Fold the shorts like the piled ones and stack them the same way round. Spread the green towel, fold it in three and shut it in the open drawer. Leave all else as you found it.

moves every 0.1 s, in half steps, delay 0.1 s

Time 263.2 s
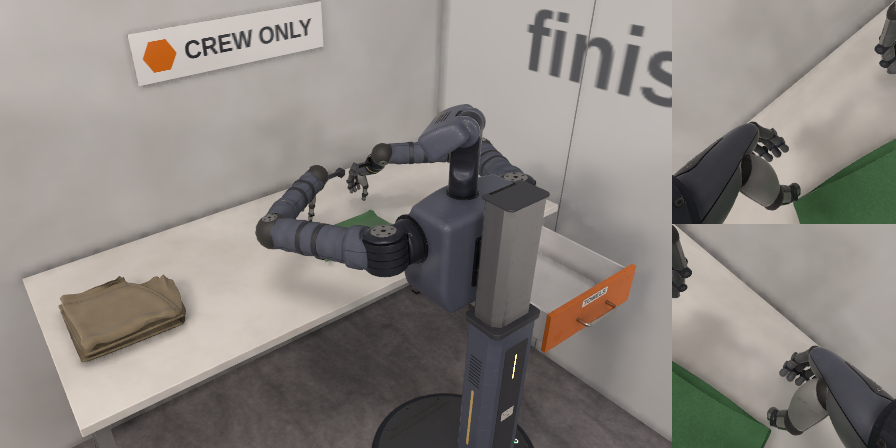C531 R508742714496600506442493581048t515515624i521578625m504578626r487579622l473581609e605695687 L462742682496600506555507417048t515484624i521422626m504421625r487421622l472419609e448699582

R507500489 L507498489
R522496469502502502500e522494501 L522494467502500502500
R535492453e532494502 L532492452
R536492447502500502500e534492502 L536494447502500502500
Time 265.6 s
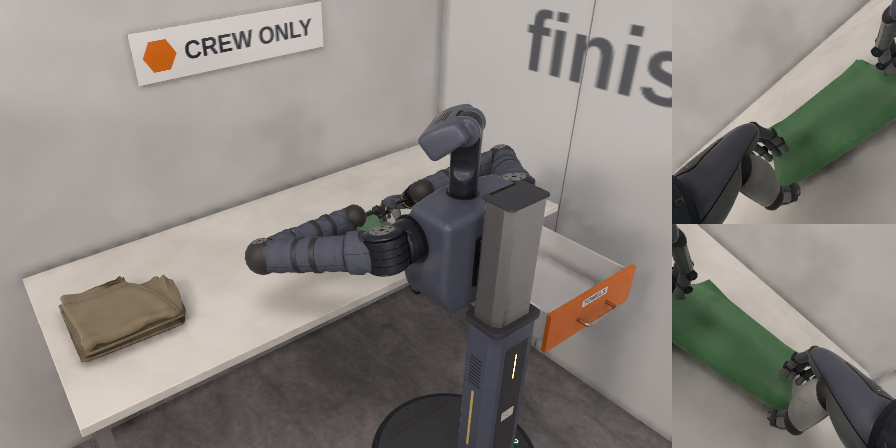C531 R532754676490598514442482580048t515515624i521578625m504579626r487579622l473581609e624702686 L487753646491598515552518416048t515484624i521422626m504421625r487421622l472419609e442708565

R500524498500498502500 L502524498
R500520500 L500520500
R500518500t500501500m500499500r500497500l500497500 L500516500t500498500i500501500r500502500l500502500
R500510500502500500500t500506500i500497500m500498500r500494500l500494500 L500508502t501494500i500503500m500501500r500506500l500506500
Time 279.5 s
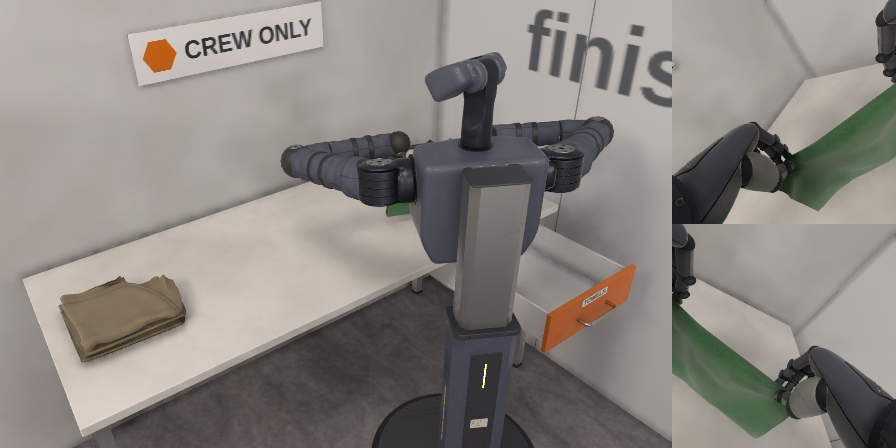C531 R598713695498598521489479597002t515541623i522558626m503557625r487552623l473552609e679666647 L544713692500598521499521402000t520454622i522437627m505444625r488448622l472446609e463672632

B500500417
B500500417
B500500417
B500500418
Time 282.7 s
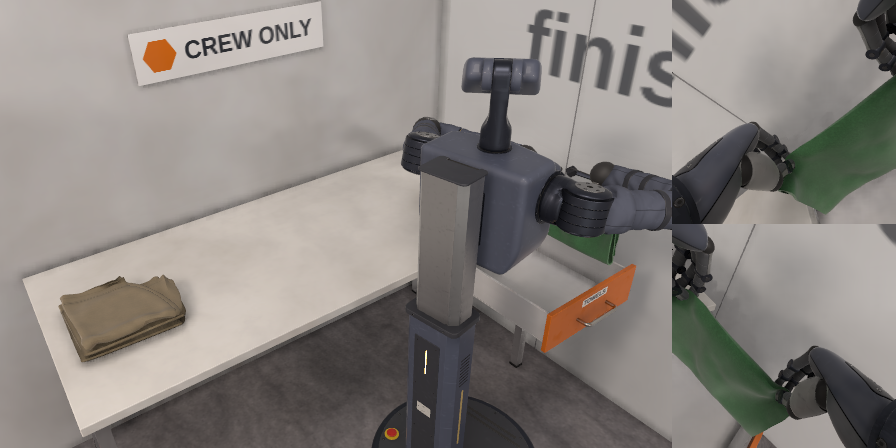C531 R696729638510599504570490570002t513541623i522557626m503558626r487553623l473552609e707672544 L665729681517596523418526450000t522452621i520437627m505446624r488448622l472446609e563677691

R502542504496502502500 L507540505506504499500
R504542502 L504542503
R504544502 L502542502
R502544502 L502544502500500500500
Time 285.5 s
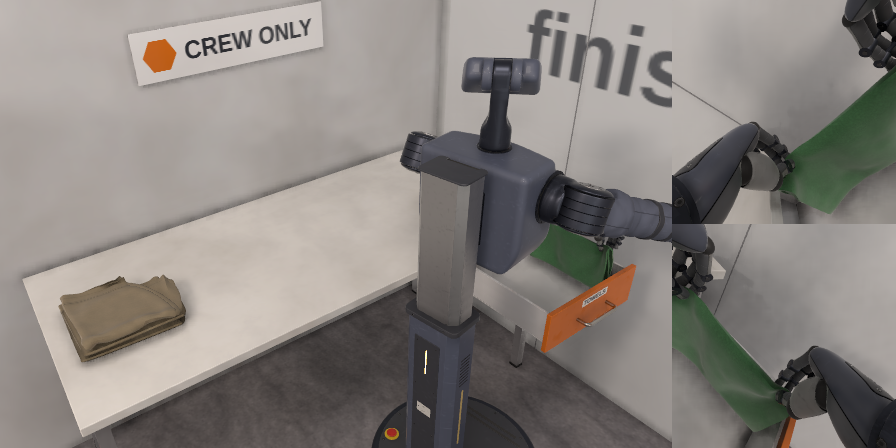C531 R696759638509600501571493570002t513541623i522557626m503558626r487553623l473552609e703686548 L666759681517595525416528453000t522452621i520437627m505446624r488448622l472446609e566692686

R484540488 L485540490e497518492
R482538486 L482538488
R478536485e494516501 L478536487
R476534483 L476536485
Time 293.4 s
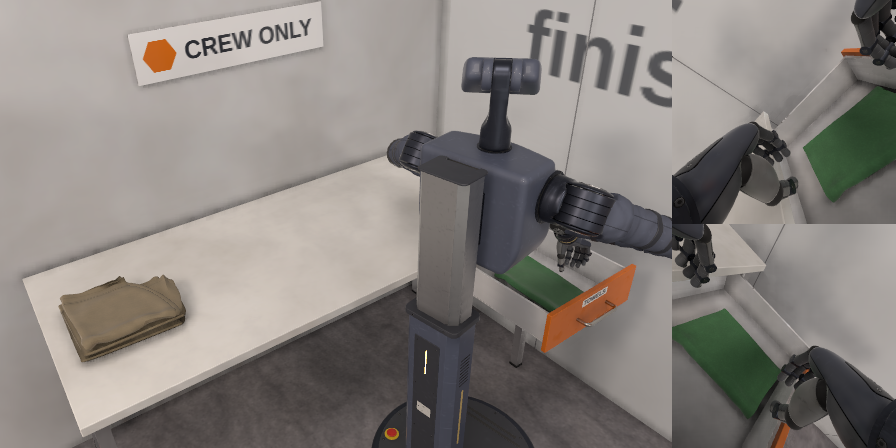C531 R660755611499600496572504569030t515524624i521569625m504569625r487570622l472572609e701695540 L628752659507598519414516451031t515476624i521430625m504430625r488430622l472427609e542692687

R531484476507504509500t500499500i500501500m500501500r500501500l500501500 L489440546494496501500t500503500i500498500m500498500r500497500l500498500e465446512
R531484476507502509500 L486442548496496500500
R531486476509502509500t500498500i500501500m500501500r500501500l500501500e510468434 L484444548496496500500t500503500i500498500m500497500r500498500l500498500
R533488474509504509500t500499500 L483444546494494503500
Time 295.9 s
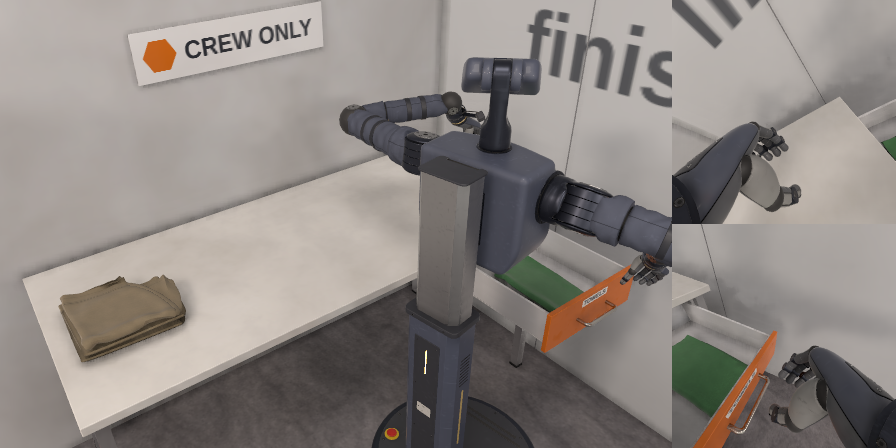C531 R693748584468590529579509560038t514520624i521574625m504574625r487574622l472577609e693669481 L604704712503600503428504430052t515486624i521420625m504420625r487420622l472417610e505661681

hold
L498500498
hold
L500500500
R500508500e502504502 L500506500e502502502
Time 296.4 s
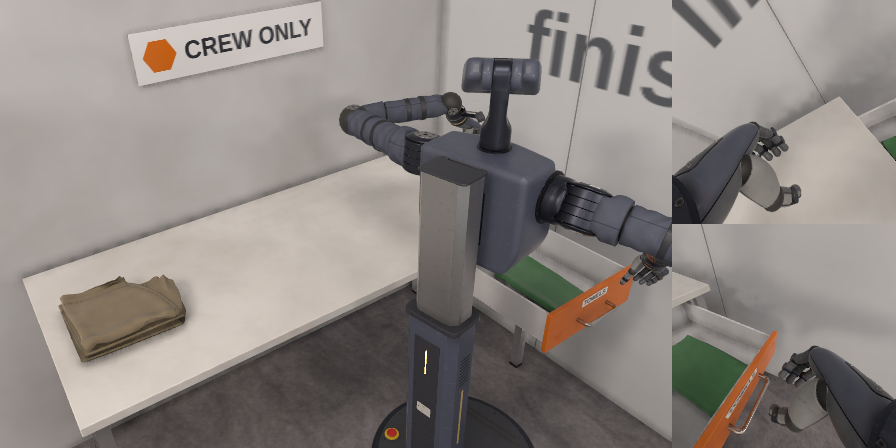C531 R693748584468590529579509560038t514520624i521574625m504574625r487574622l472577609e693669481 L604704712503600503428504430052t515486624i521420625m504420625r487420622l472417610e505661681

R500520500e502516502 L500520500e502514500
R500532500e500532500 L500532500e500532500
R500542500e500542500 L500542500e500542500
R500552500e500546502 L500552500e500544500
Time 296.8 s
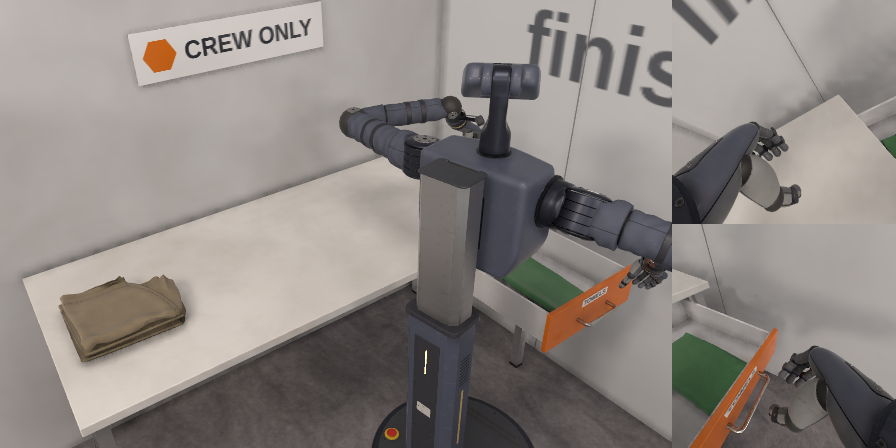C531 R693753584468590529579509560038t514520624i521574625m504574625r487574622l472577609e694673482 L604708712503600503428504430052t515486624i521420625m504420625r487420622l472417610e505665681

R500548500e502542504 L500548500e500538500
R500540500e500538500 L500542500e502538500
R500534500e500536498 L500534500e500538500
R500536500e500536500 L500536500e502538500
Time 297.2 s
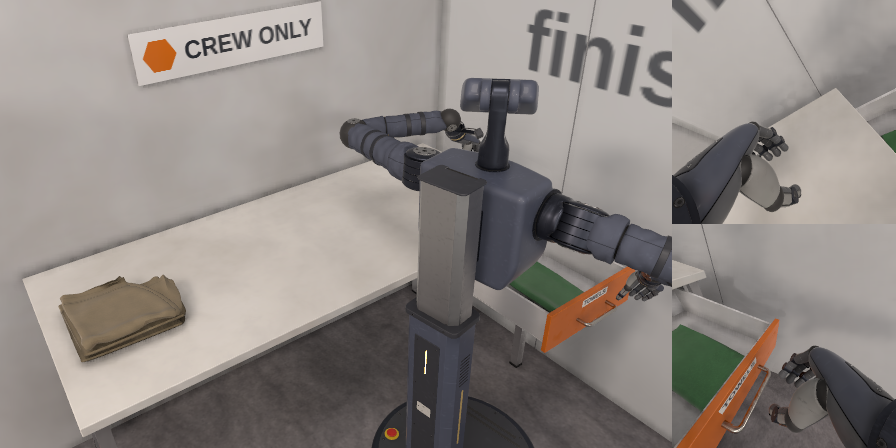C531 R693763584468590529579509560038t514520624i521574625m504574625r487574622l472577609e694683482 L604719712503600503428504430052t515486624i521420625m504420625r487420622l472417610e505674681

R500536500e500536500 L500534500e500536500
R500534500e500534498 L500534500e500534500
R500534500e500534498 L500534500e500534500
R500534500e500534498 L500532500e500534500
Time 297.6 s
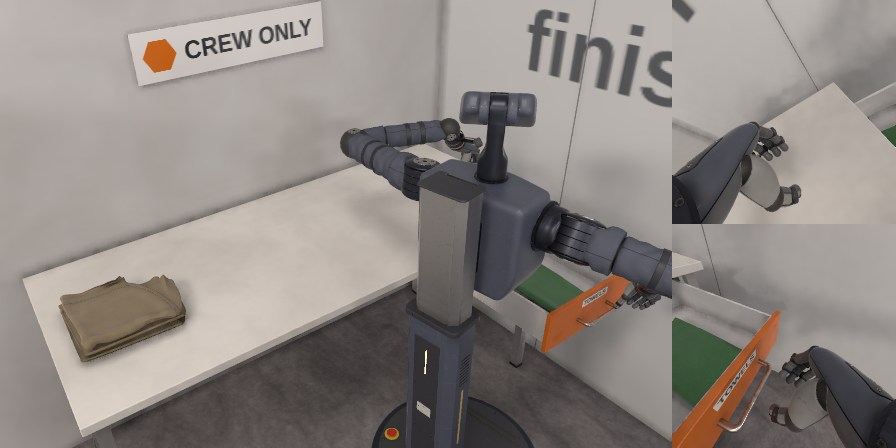C531 R693771584468590529579509560038t514520624i521574625m504574625r487574622l472577609e694690482 L604727712503600503428504430052t515486624i521420625m504420625r487420622l472417610e505682681

R500532500e500532498 L500532500e500534500
R500532500e500532500 L500532500e500532500
R500532500e500530500 L500532500e500532502
R500528500e500528500 L500528500e500530500
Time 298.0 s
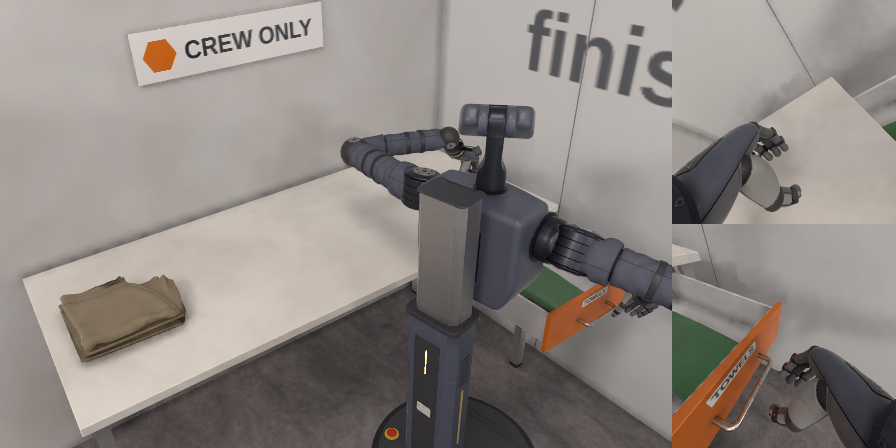C531 R693777584468590529579509560038t514520624i521574625m504574625r487574622l472577609e694698482 L604733712503600503428504430052t515486624i521420625m504420625r487420622l472417610e505689681

R500524500e500526498 L500524500e500526500
R500514500e497524494 L498516500e500526500
hold
L500500498
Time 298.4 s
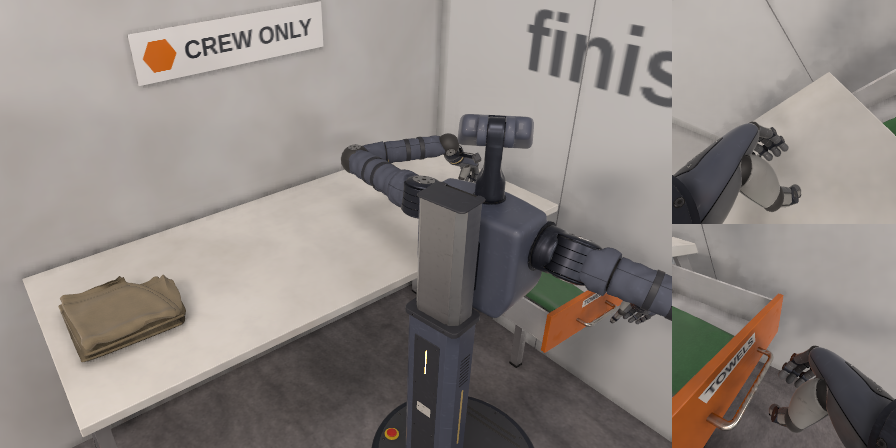C531 R693783584468590529579509560038t514520624i521574625m504574625r487574622l472577609e693704482 L604739712503600503428504430052t515486624i521420625m504420625r487420622l472417610e505695681

hold
hold
hold
R498520502
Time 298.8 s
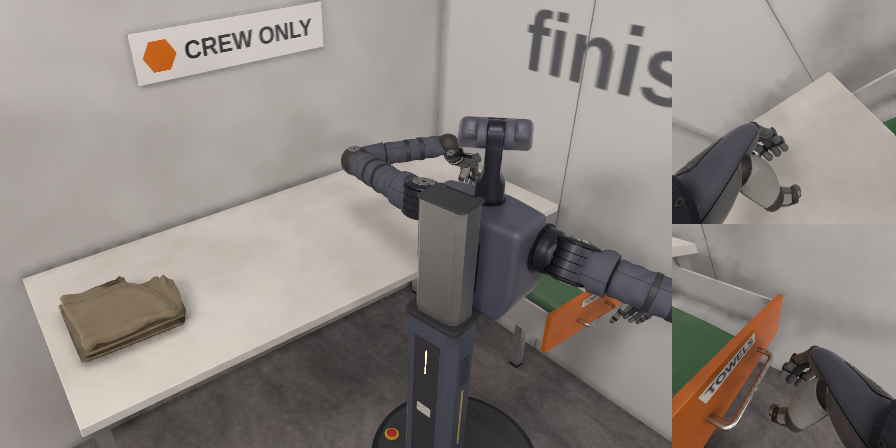C531 R693783584468590529579509560038t514520624i521574625m504574625r487574622l472577609e693704482 L604739712503600503428504430052t515486624i521420625m504420625r487420622l472417610e505696681

R497536504502500502500
R495540511 L498500500
R492536513500500500500 L500500500
R488526518
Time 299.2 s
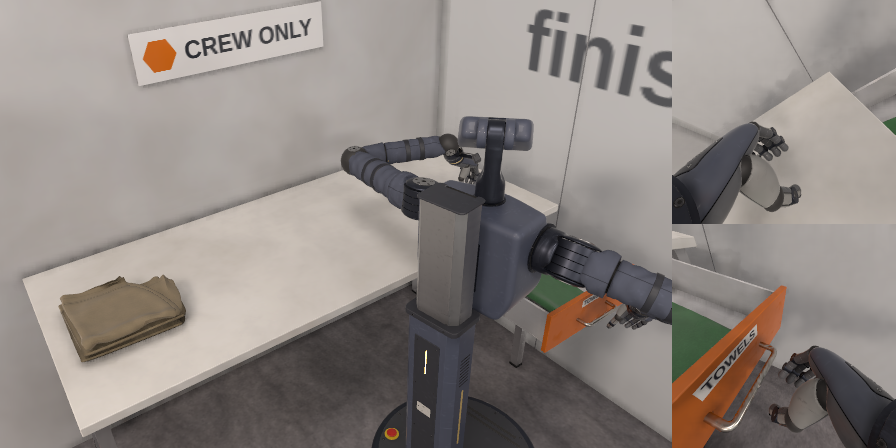C531 R692790585468590530579509560038t514520624i521574625m504574625r487574622l472577609e695707484 L604739712503600503428504430052t515486624i521420625m504420625r487420622l472417610e505696681

R485516522
R485508522
R485502522
R483500524e511512523
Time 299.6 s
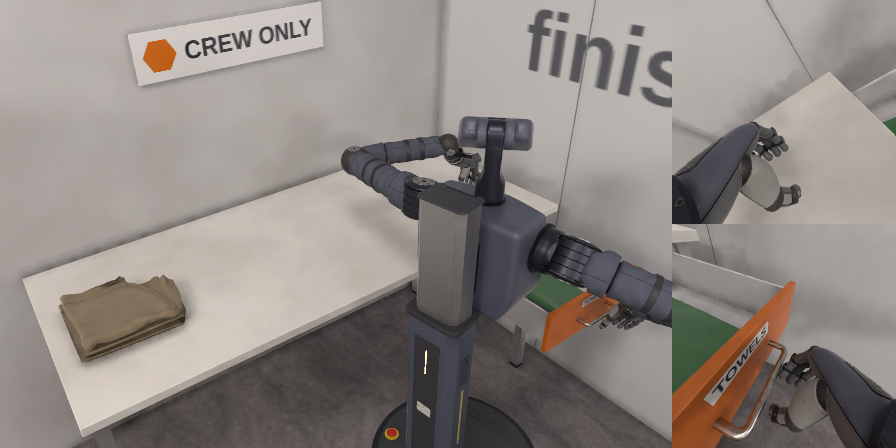C531 R689793590468590529579509560038t514520624i521574625m504574625r487574622l472577609e697712489 L604739712503600503428504430052t515486624i521420625m504420625r487420622l472417610e505696681

R483498524e511510525
R478498531 L498500502
R474498535i501501500
R471498540i501502501
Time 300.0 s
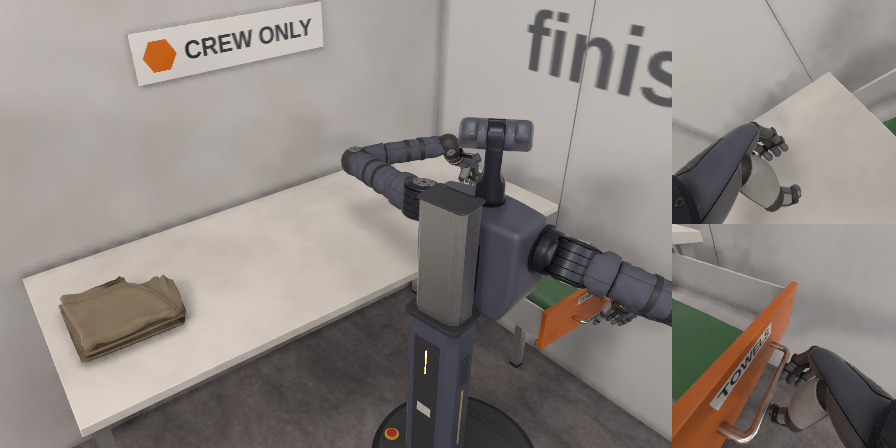C531 R686794595468590529580509560038t514520624i520573625m504574625r487574622l472577609e699715494 L604739712503600503428504430052t515486624i521420625m504420625r487420622l472417610e505696681

R469498544
R465498547
R465498547i502502500
R465498547e510520551
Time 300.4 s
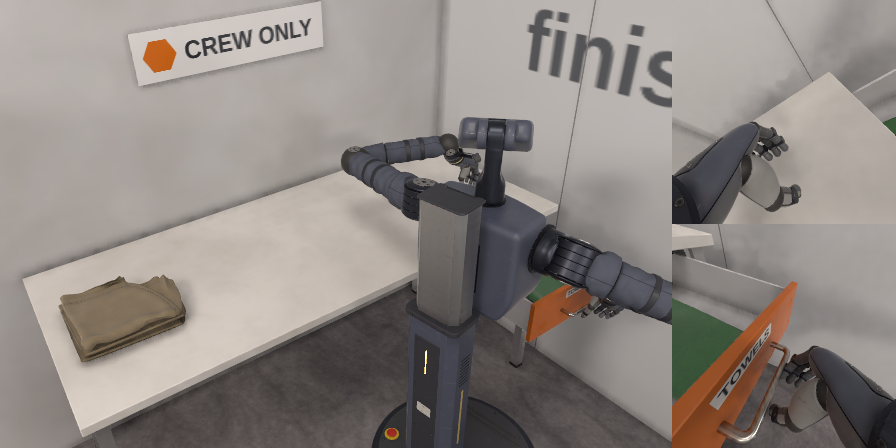C531 R680793604468590529580509560038t514520624i520574626m504574625r487574622l472577609e700720502 L604739712503600503428504430052t515486624i521420625m504420625r487420622l472417610e505696681

R467498546
R467498546
R467498546
R465498547
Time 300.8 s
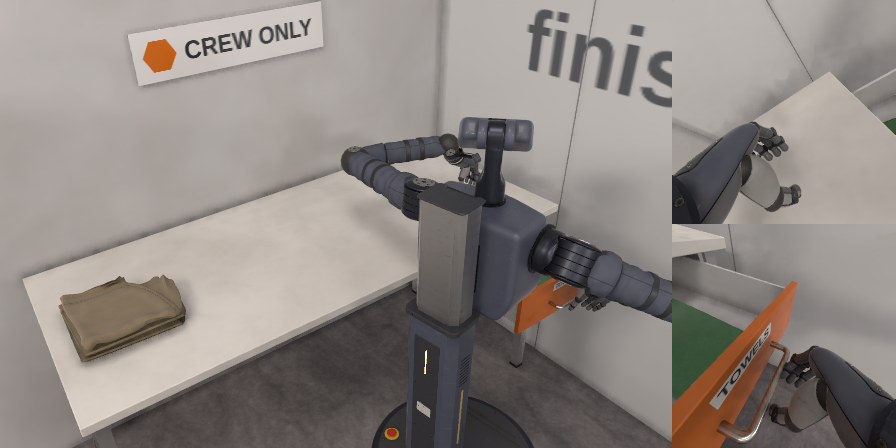C531 R674793613468590529580509560039t514520624i521574625m504574625r487574622l472577609e702725512 L604739712503600503428504430052t515486624i521420625m504420625r487420622l472417610e505696681

R467498546
R467498546
R467498546e497516555 L500500500
R467498546e497512557
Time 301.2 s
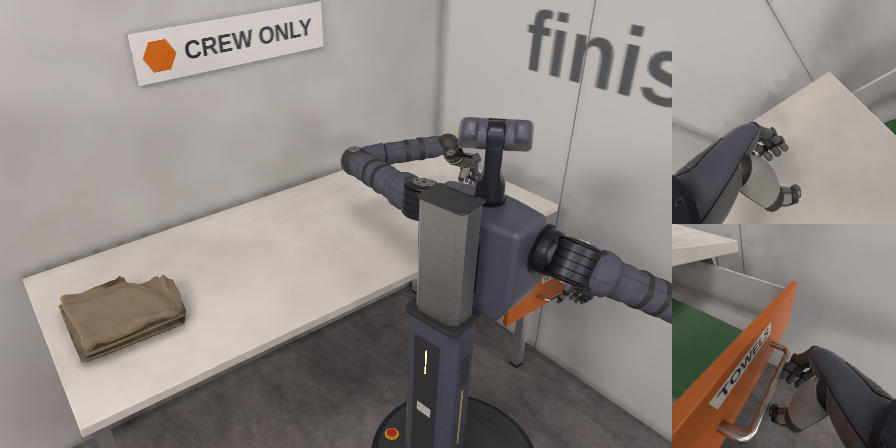C531 R667793622468590529580509560039t514520624i521574625m504574625r487574622l472577609e701730523 L604739712503600503428504430052t515486624i521420625m504420625r487420622l472417610e505696681

R468498548
R466496549
R465496547i502502500
R467498546
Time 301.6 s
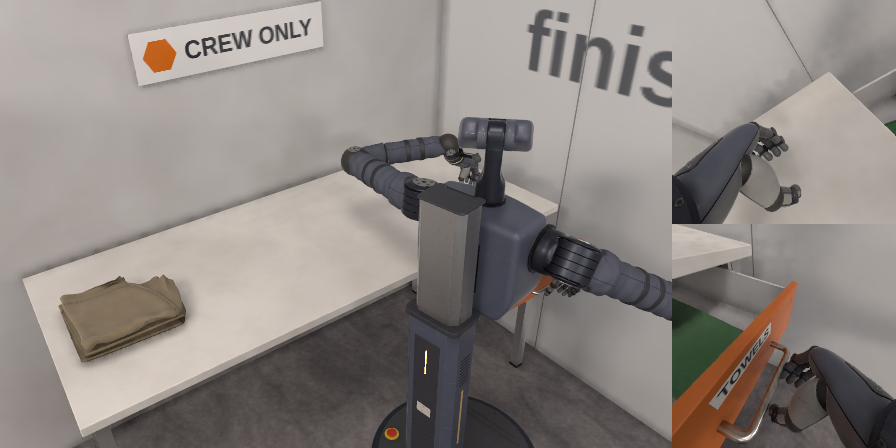C531 R661793632468590529580509560039t514520624i521574625m504574625r487574622l472577609e700734534 L604739712503600503428504430052t515486624i521420625m504420625r487420622l472417610e505696681

R467498546
R467496546e486508552
R467496546e486504552
R467496546
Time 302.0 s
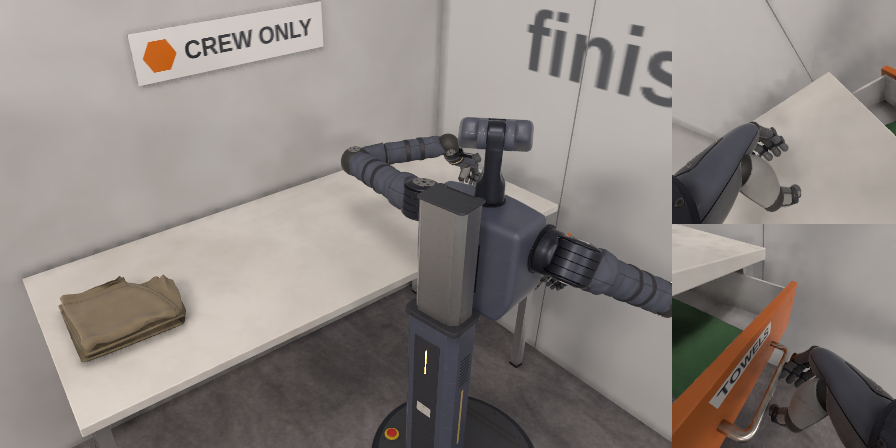C531 R654793641468590529580509560039t514520624i521574625m504574625r487574622l472577609e697737545 L604739712503600503428504430052t515486624i521420625m504420625r487420622l472417610e505696681

R467496546
R467496546
R467496546i501501501
R467496546e478502549
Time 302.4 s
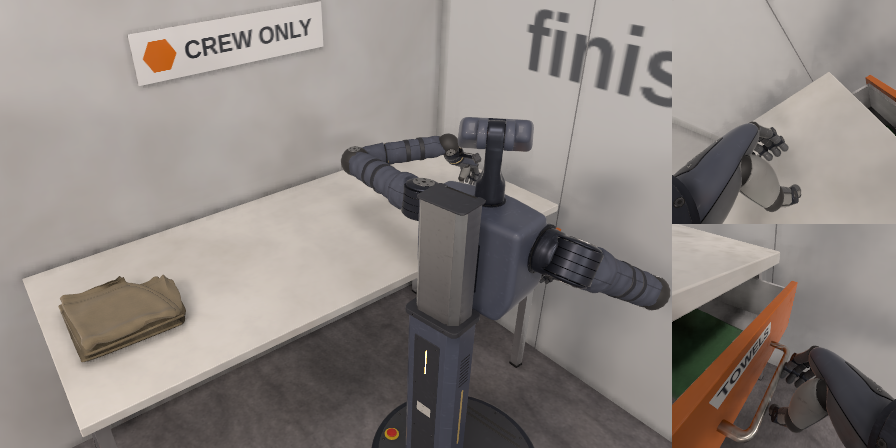C531 R648793650468590529580509560039t514520624i521574625m504574625r487574622l472577609e692739555 L604739712503600503428504430052t515486624i521420625m504420625r487420622l472417610e505696681

R467496546e478500547
R471496542i501501500e477500541
R474496537
R478496531
